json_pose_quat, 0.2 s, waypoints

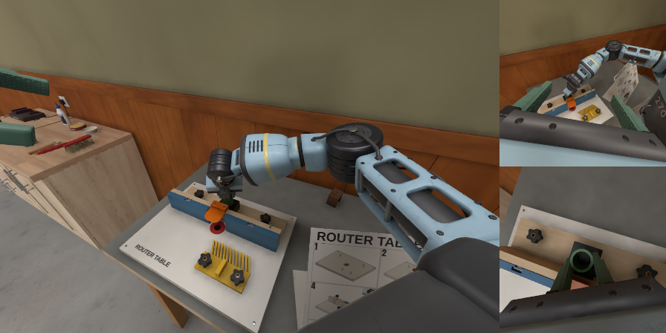R 594 -122 124, 41 -11 -91, -26 -96 0, 35. L 399 140 526, 25 -88 -40, -96 -17 -21, 110. Base. Camera 103 -30 593, 77 -28 -57, -34 -94 0
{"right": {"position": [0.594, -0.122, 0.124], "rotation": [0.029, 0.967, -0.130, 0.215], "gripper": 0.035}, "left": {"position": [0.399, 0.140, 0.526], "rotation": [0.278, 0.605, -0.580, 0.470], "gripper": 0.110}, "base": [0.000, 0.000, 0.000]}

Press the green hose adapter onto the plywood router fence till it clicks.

{"right": {"position": [0.594, -0.123, 0.109], "rotation": [0.023, 0.969, -0.130, 0.206], "gripper": 0.026}, "left": {"position": [0.400, 0.140, 0.527], "rotation": [0.277, 0.605, -0.578, 0.472]}}
